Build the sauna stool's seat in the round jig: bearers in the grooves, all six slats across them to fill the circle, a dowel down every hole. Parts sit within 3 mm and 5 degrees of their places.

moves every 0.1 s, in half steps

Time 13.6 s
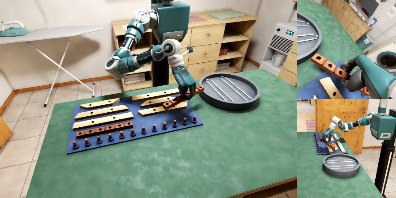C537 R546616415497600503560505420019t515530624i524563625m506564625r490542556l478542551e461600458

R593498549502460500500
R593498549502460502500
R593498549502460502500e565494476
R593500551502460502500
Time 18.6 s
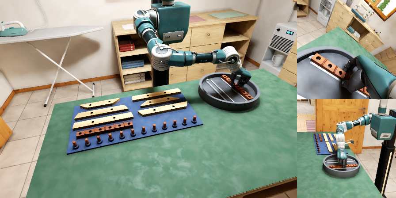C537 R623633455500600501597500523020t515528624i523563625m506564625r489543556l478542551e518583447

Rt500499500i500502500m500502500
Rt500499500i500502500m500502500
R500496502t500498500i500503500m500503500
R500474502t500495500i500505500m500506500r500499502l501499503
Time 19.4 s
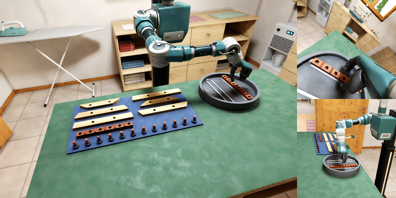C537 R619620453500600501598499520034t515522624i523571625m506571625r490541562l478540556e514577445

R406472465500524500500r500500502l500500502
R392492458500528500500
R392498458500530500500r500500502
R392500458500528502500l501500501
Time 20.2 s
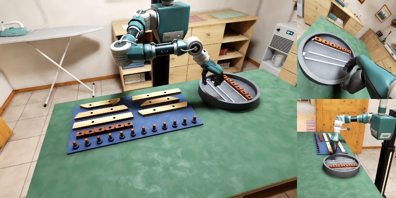C537 R576616436501600500598499482034t515522624i523571625m506571625r490540565l479540559e470574445

R394500458500528502500e400492534
R392500458500528500500e408488539
R394500458500528500500
R394500458500530500500
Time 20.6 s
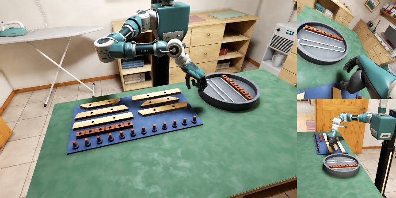C537 R554616427501600500593499462034t515522624i523571625m506571625r490540566l478539560e451572452

R394500458500528502500
R392500458500528502500
R392498458500528502500
R392498458500528500500
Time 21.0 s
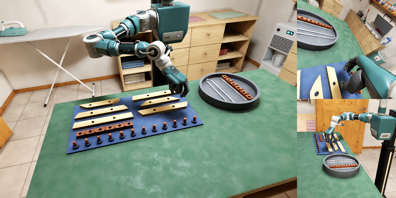C537 R535616419501600500585499447034t515522624i523571625m506571625r490540566l478539560e436570463

R394500458500528500500
R394500458500530502500e451480551
R394498458500530502500
R394496458500528500500
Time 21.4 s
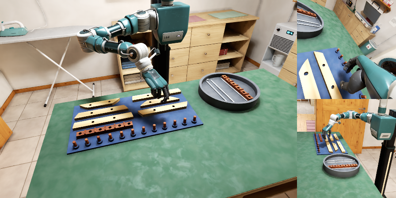C537 R511616409500600500570500429034t515522624i523571625m506571625r490540566l478539560e426567474

R392498458500528500500
R392500458500528502500
R394500458500528502500
R394498458500528500500
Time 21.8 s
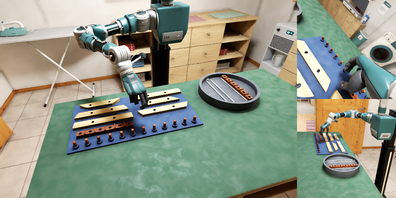C537 R488616400500600500555500417034t515522624i523571625m506571625r490540566l478539560e420565482

R392498458500530500500
R392498458500530500500
R394500458498528502500
R398506458498526502500
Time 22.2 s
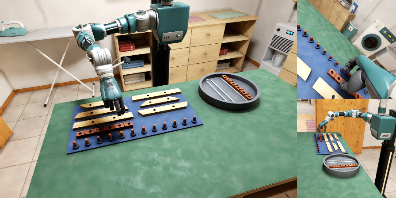C537 R466616391501600500537500407034t515522624i523571625m506571625r490540566l478539560e418565486

R406516463500526502500
R433540474500518500500
R463558486500510500500e504506492
R488562497500504502500
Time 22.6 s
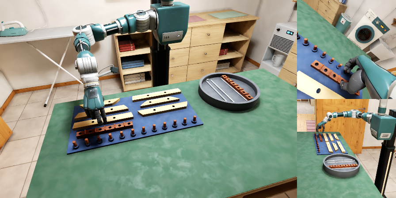C537 R452624385501600501525501403034t515522624i523571625m506571625r490540566l478539560e418566486

R498548500498502502500
R502530504
hold
hold
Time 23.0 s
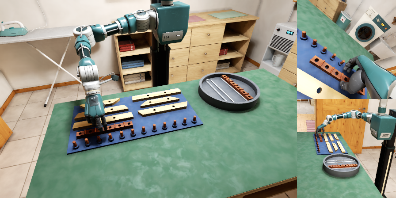C537 R451631385500600500524500403034t515522624i523571625m506571625r490540566l478539560e418567485

hold
R502498502
hold
R504498502
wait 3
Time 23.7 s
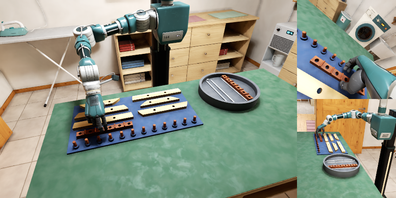C537 R451631385500600500524500403034t515522624i523571625m506571625r490540566l478539560e418567485

R502510502
R502524502502500500500
R502532502
R504526502
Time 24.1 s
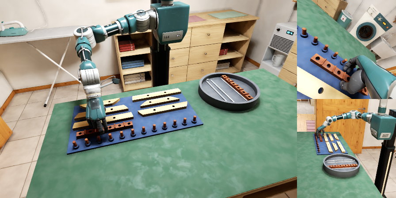C537 R451636385500600501524501403034t515522624i523571625m506571625r490540566l478539560e419568484

hold
R502502504
hold
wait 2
R502500502t500505500i500495500m500495500
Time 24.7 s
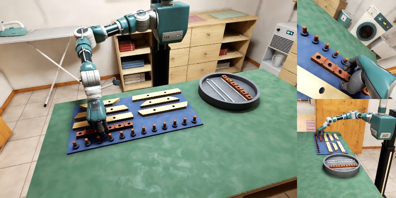C537 R451637385500600501524501403034t515522624i523571625m506571625r490540566l478539560e419568484

R502502502
Rt500505500i500495500m500495500
Rt500505500i500495500m500495500
Rt500504500i500495500m500495500
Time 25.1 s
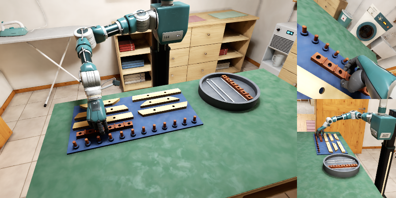C537 R451637385500600501524501403023t515528625i523566626m506566625r490540566l478539560e419568484

Rt500502500i500497500m500499500
Rt501506498i500497499m500498498r500500499l501500499
Rt501513496i499495498m500495497r500500497l501500497
R502498502t502518494i499492497m499492496
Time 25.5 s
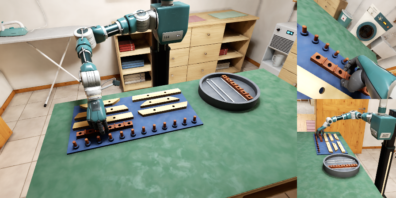C537 R451637385500600501524501403020t515529624i524564626m507564625r490540565l479539559e419568484

R502482502t501516495m499492497r500500497
R502456502t501516495i499491497r500500497l501501497
R506430504
R516412509500496500500r500500497
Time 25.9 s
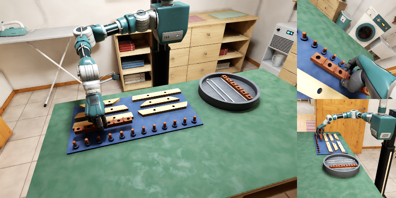C537 R452628385500600501524501403019t515530624i524564625m506564625r490540561l479540555e419567485

R539416518500488500500r500501497l500500498
R568434532498480500500
R594462543498472500500r500501497l500500498
R605482548498468500500
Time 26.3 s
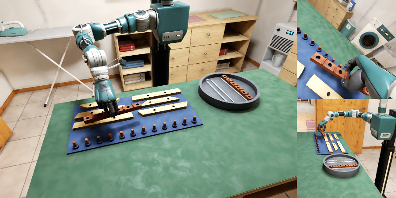C537 R463617390500600500536500407019t515530624i524564625m506564625r490541558l479540553e418564486

R611494548496466500500
R613500551496466498500r500501499l500501499e507500486
R613500553498466498500e511502481
R611498550498466498500e513506477
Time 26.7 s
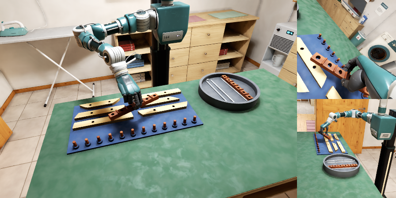C537 R489616401501600497559497419019t515530624i524564625m506564625r490542557l478541551e419565484

R613500551498466498500r500501499l500501499e518510471
R613500551498466496500e522512467
R613498551498466496500e526510461
R611498550498466498500
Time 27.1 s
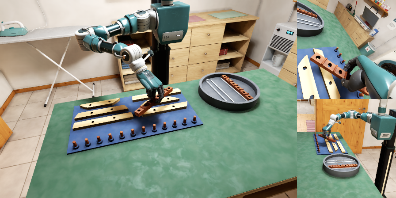C537 R511617410504600497576495436019t515530624i524564625m506564625r490542556l478542550e423567477

R611498550498464498500
R611498550498464496500
R611500550498466496500
R611498550498466496500
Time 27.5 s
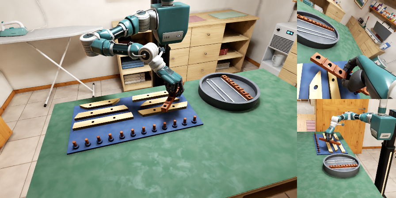C537 R534617420506600496590493456019t515530624i524564625m506564625r490542556l478542550e432570467

R613498551500466498500
R613500551500466496500e569512446
R611500550498466496500
R609498550498466496500
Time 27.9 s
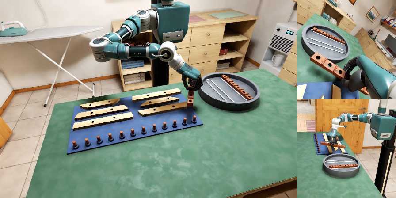C537 R556617430509600498597490479019t515530624i524564625m506564625r490542556l478542550e446573455

R611498550498466496500
R613500549500466496500
R611500548500466496500e600508462
R611498548500468496500e602506468
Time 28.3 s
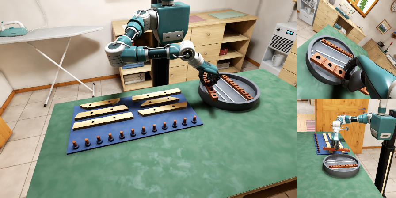C537 R579617439512599501599488503019t515530624i524564625m506564625r490542556l478542550e466576447

R609500550498468496500
R605506548500468496500
R584520539500474498500
R551536523500486498500
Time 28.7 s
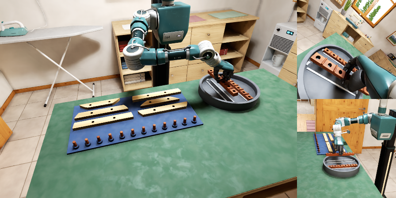C537 R598619448513599503597487522019t515530624i524564625m506564625r490542556l478542550e486579443

R519538511500494498500
R502522504
R500506502
hold
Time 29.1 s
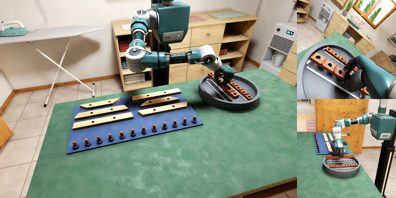C537 R599624448514599504596486524019t515530624i524564625m506564625r490542556l478542550e488583444

hold
R502512502500502500500
R500524502
R500534502500502500500
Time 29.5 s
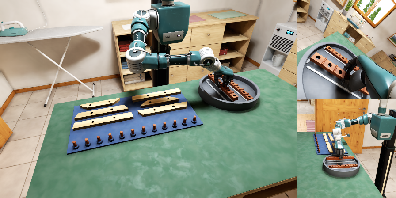C537 R599626448514599504596486523019t515530624i524564625m506564625r490542556l478542550e488584444

R500534500
R502528500t503516495m500492498r499501500
R502518502
R502510506
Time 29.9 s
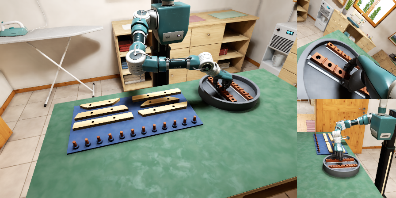C537 R599632448514599504596486522019t515530624i524564625m506564625r490543556l478542550e488587445

R498506508
R494506506
R490508501500500504500
R496506502497500516500e519476491
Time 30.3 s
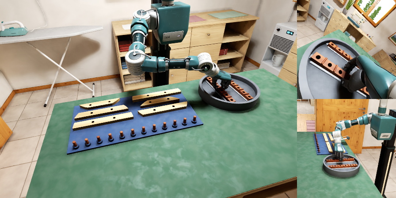C537 R597633448513599504597487522019t515530624i524564625m506564625r489543556l478542550e487587445

R506504502494500528500
R508502502495500524500
hold
hold
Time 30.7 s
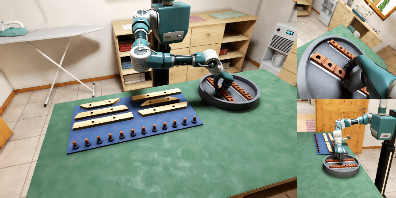C537 R598633448500600501597500523019t515530624i524564625m506564625r489543556l478542550e493582443

R500500502
hold
R502500502t501508498i499495499m500496499
Rt500501500i500501500m500500501
R504500502t500499500m500501500
Rt500499500i500502500m500502500
Rt500498500i500502500m500503500
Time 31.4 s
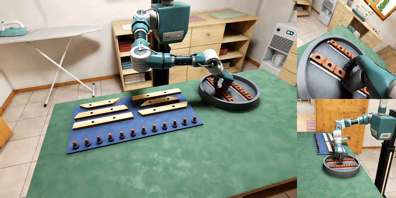C537 R598633448500600501597499523023t515528624i524565625m507565626r489543556l478542550e494582443

Rt500498500i500503500m500503500
R502484504t500491500i500508500m500511500r500498503l500499503
R500458504t500490500i500510500m500515499r501497504
R492432502498506500500m500510499r500498506l501498506
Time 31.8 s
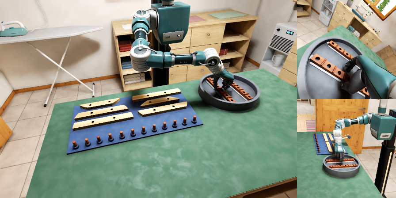C537 R598630448500600501597500523039t515521624i524573625m507575625r490541558l478541553e493580443

R476418497498514500500m500503500l501499503
R454430493500524500500t500498500m500498500
R436458490500534500500r500500502l500500502
R426486490500540502500m500499500r500500502e424478506
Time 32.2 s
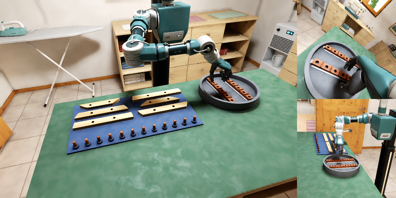C537 R590617447501600500600499507046t515517624i524577625m507578625r490540563l478540556e484574442

R424498490500540502500
R424500490500540500500r500500502l500500502
R424500490500542500500
R424498490500542500500r500500502l501500501
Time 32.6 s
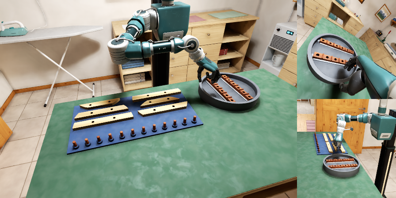C537 R576616444501600500598499482046t515516624i524577625m507578625r490540565l478539558e468572445

R427500488500540502500l501500501
R427500488500540502500
R425500488500540502500
R424500490500542500500
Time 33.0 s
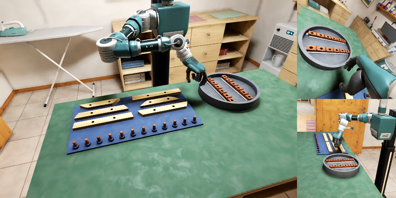C537 R559616441501600500588499452046t515516624i524577625m507578625r490540566l479539560e454572451

R424500490500542500500e440490535
R424500490500540502500
R425500488500540502500
R424500490502540502500
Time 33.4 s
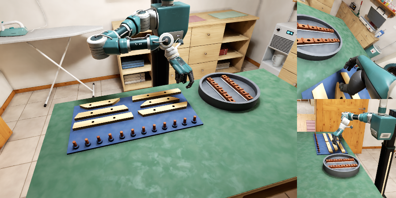C537 R545616439500600500573499431046t515516624i524577625m507578625r490540566l479539560e442570458

R424500490500542500500
R427500488500542502500
R426500490500540502500
R426506490500540502500
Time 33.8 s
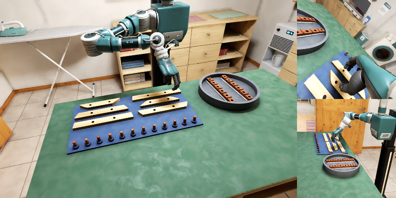C537 R528616436500600500547500412046t515516624i524577625m507578625r490540566l479539560e433570466

R426520490500540500500
R440540491500534500500
R462560494500522502500
R482568497500510502500
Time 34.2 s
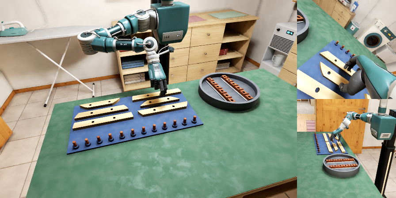C537 R515624434500600500525500403046t515516624i524577625m507578625r490540566l479539560e427571473

R496562500e498516506
R500542502e500506502
R502518504
hold
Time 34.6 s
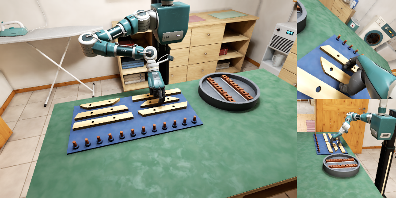C537 R514633433500600500524500403046t515516624i524577625m507578625r490540566l479539560e427573473

hold
R502508502
R502518502
R502522502
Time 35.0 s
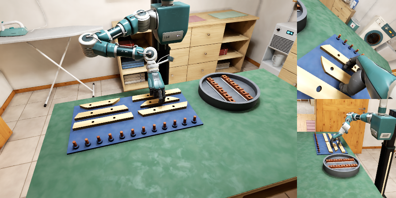C537 R514635433500600500524500403046t515516624i524577625m507578625r490540566l479539560e427574473

R502516502
R502508500
hold
R502500502
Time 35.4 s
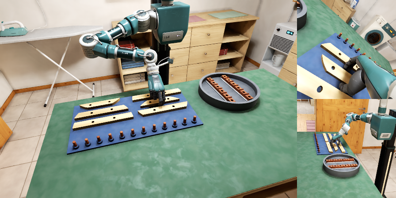C537 R514637433500600500524500403046t515516624i524577625m507578625r490540566l479539560e428575473

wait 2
R502500502t500505500i500495500m500495500
R502502502
Ri500495500m500495500
Rt500504500i500495500m500495500
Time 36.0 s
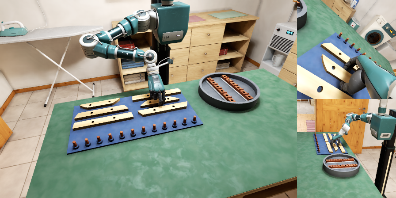C537 R514637433500600500524500403036t515521624i524572625m507572625r490540566l479539560e428575473

Rt500504500i500495500m500495500
Ri500498500m500495500
Rm500499499
Rt501510498i499496499m499497499r500500497l500500498
Rt501517496i499492498m499494497
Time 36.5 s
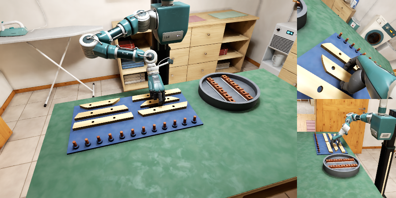C537 R515637433500600500524500403032t515523624i524570625m506570625r490541565l479539559e428575473

Rt501517496m500493498r500500497l501500497
R500494502t501517496i499490498m500491497r500500497
R500474502l501501498
R502450502r500500497l500500498
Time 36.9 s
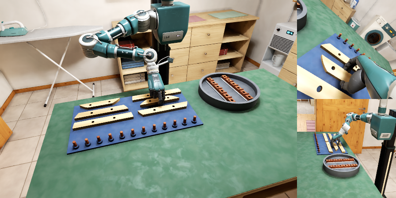C537 R514636433500600500524500403031t515523624i524569625m506569625r490540562l479540556e427575473

R508426504500500500500r500500497l500500498
R520416509
R545422515r500501497l500501498
R571440520e556492437
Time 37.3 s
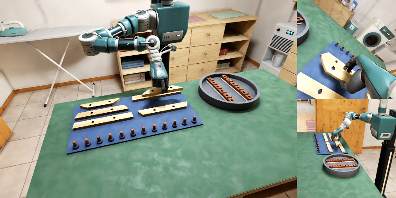C537 R520619435500600500524500403031t515523624i524569625m506569625r490541558l478540553e429571470

R595464525e581504420
R604484530t502517496r500501498l500501498e601510418
R610496534
R610500534
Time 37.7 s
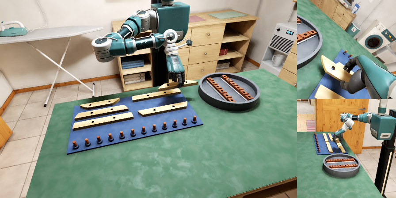C537 R541616441500600500524500403031t515523624i524569625m506569625r490542556l478542551e449573453

R608498538r500501499
R608500542e627514455
R606500546e630510467
R603500550e626490473
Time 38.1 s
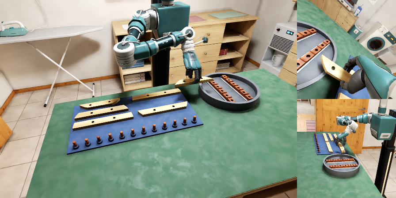C537 R562616449500600500524500403031t515523624i524569625m506569625r490543556l478542551e476576444

R601498556e625462479
R599498560e629432487
R595498564e624440499
R592498567e619482513
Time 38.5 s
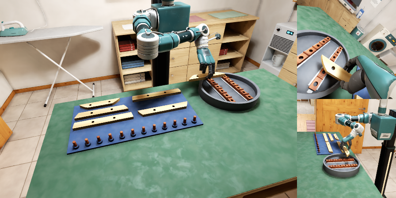C537 R582616460500600500524500403031t515523624i524569625m506569625r490543556l478542551e502566441

R590500569e615516525
R590502571e608522530
R584510567e604514538
R575520560
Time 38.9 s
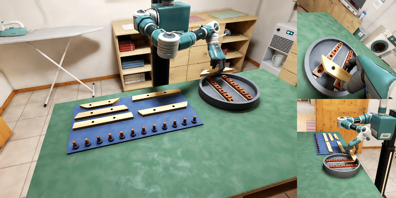C537 R599617474500600500524500403031t515523624i524569625m506569625r490543556l478542551e525569447

R548534539
R521540519
R504528504
R498510502
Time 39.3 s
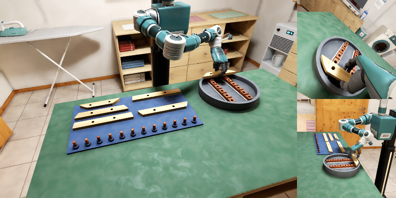C537 R604624477500600500524500403031t515523624i524569625m506569625r490543556l478542551e532573451

hold
hold
R500500502
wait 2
R498500502
R498502502
hold
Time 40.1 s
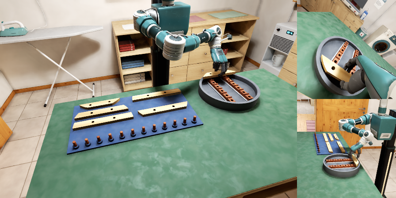C537 R604624477500600500524500403031t515523624i524569625m506569625r490543556l478542551e532573451

hold
hold
R500502500502502500500
R502508498502502498500
R502514498
